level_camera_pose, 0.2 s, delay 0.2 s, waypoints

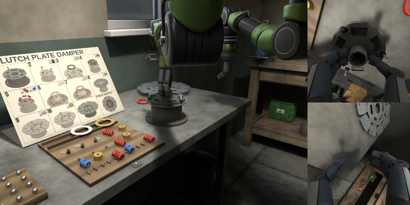R 281 199 1046, -16 79 59, -20 -61 76, 60, tips 0 -39 145, 12 38 146, -12 38 146. L 47 243 868, -3 100 -1, 28 2 96, 46, tips 0 32 145, 12 -32 146, -12 -31 146. Base. Camera 347, 0 32 95, 100 1 0
R570550512484579559480439576060t500500500i500500500m500500500 L512561467497600499528502596046t500500500i500500500m500500500 B500500500

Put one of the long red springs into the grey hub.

R570550512484579560480438576061t500500499 L512561467499600499527502596052t500503500i500498500m500498500
